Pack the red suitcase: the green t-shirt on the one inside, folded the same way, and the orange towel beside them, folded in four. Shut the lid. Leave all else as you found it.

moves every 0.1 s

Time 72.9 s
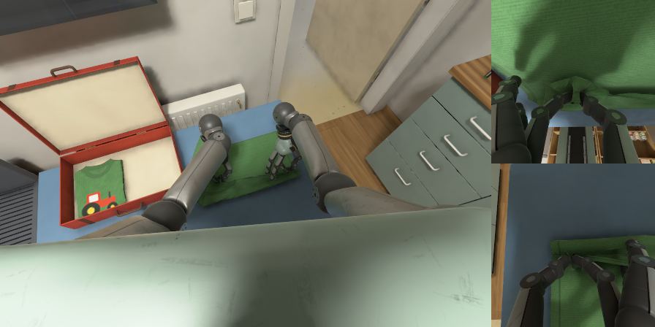C564 R549698339519586452407500464001t500486646i523584642m500504647r477584642e557620285 L479697327504591460599500511002t500514646i523416642m500495648r477412641e460623269 E495564

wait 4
L500500498
R500499498
hold
L500498499
hold
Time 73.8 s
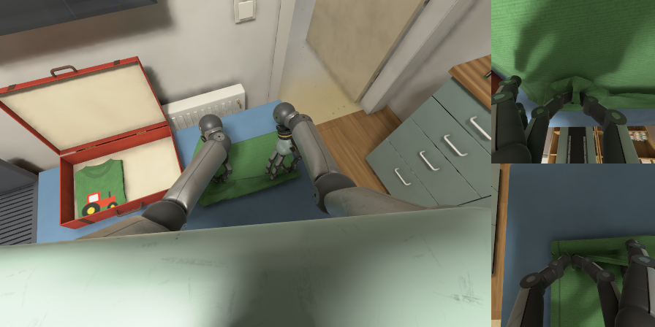C564 R549698339519586452407500464001t500486646i523584642m500504647r477584642e557620285 L479697327504591460599500511002t500514646i523416642m500495648r477412641e460623268 E495564

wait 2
Lt500493497i500499500m500511495
Rt500502498i500505497m500498498r500505497 Lt500498498i500495497m500502497
Rt500492499i500512492m500513499r500511493 Lt500509499i500488492m500486499r500490493
Rt500484499i500513491m500523499r500513491 Lt500517499i500487491m500476499r500486489
Rt500484500i500513490m500524500r500514490 Lt500518500i500488491m500475500r500486489
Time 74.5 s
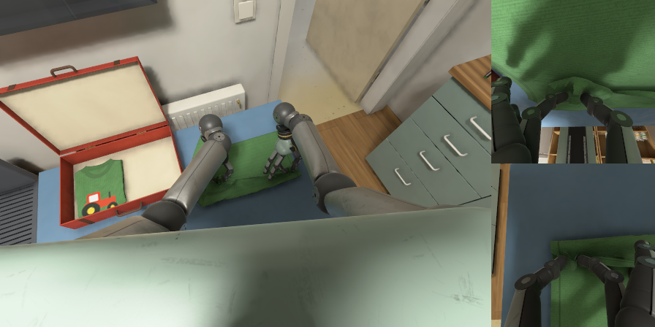C564 R549698339519586452407500464016t500481645i523594636m500514646r477593636e557620285 L479697327504591460599500511018t500521645i523406636m500485647r477406637e460623268 E495564

Ri500509493m500516500 Lt500512500i500492494m500484500
Rm500507500r500505496 Li500494496m500493500r500496496
Rm500502500r500502498 Lt500502500r500498498
Rr500501499
Lr500496496
hold
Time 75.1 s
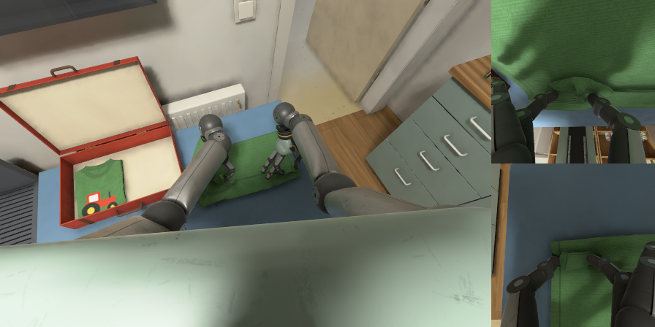C564 R549698339519586452407500463042t500469645i523603629m500529647r477603629e557620285 L479697327504591460599500511045t500532645i523399631m500469647r477400631e460623268 E495564

Li500498498r500496497
hold
Lr500498498
hold
R500499499
hold
R499498501501500500500 L499498501501500500500
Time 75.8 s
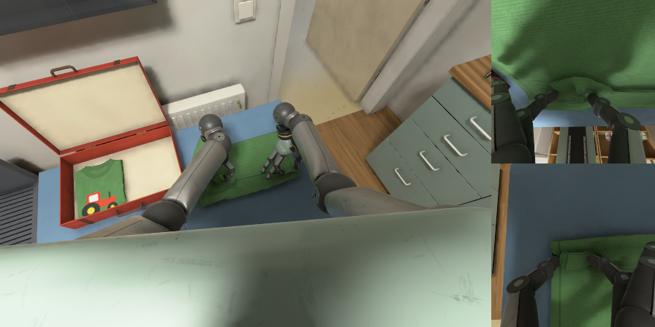C564 R549698339519586452407500463042t500469645i523603629m500529647r477603629e557620285 L479696327504591460599500511045t500532645i523399631m500469647r477397629e460623268 E495564

R499496502503500501500 L499496503503500500500
R498495504504500502500 L498495504504500500500
R498494504504500502500 L497495505504501500500
R498494506505500502500 L497494507504501500500
R497494507505500502500 L497493507505501501500
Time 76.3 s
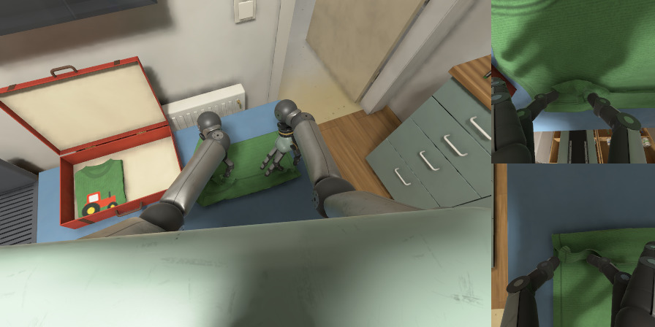C564 R548696342516590459407500463042t500469645i523603629m500529647r477603629e556622283 L478694331503594466600500510045t500532645i523399631m500469647r477397629e458624268 E495564

R497493508506500502500 L497493508505501501500
R496493509506500502500 L497493509505501500500
R496493510506500502500 L497493510505502500500
R495493512506500502500 L496493511505502500500
R495494512505500502500 L496493511505502500500
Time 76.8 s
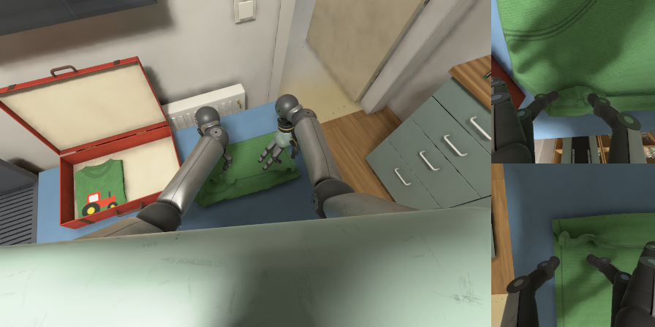C564 R546693349512594469407500463042t500469645i523603629m500529647r477603629e556622282 L477691337502597475600500507045t500532645i523399631m500469647r477397629e457624268 E495564

R495493513505500502500 L496493511505502500500
R496493513505500502500 L497494511505502501500
R495494513505500502500 L497494510505501501500
R496495511505500501500 L497494509504501500500
R496495510504500501500 L497495508503501500500
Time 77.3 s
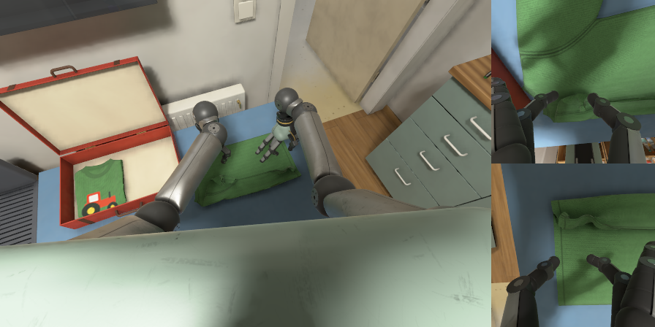C564 R544690355510597477407500463042t500469645i523603629m500529647r477603629e556621284 L475688342501598483600500504045t500532645i523399631m500469647r477397629e456623269 E495564

R496496509504500502500 L497495508503501500500
R496496508 L498496506503501500500
R498497504502500501500
hold
L499500499
